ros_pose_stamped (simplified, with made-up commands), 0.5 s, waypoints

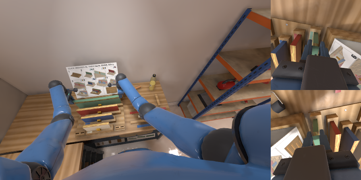R 604 48 173, 0 14 -99, -100 0 0, 23. L 604 461 172, 1 0 -100, 100 0 1, 23. Base. Camera 102 -12 933, 58 -9 -81, -15 -99 0
right_pose: {position: {x: 0.6044, y: 0.0482, z: 0.1728}, orientation: {x: -0.706, y: 0.705, z: 0.047, w: 0.050}}
right_gripper: {position: 0.0227}
left_pose: {position: {x: 0.6040, y: 0.4612, z: 0.1724}, orientation: {x: 0.707, y: 0.708, z: 0.003, w: 0.001}}
left_gripper: {position: 0.0227}
base: {forward: 0.0000, left: 0.0000, turn_left: 0.000}

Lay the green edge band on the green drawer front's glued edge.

right_pose: {position: {x: 0.6059, y: 0.0490, z: 0.1724}, orientation: {x: -0.706, y: 0.705, z: 0.047, w: 0.050}}
right_gripper: {position: 0.0204}
left_pose: {position: {x: 0.6047, y: 0.4617, z: 0.1711}, orientation: {x: 0.707, y: 0.708, z: 0.000, w: -0.003}}
left_gripper: {position: 0.0205}
base: {forward: 0.0001, left: -0.0001, turn_left: 0.000}
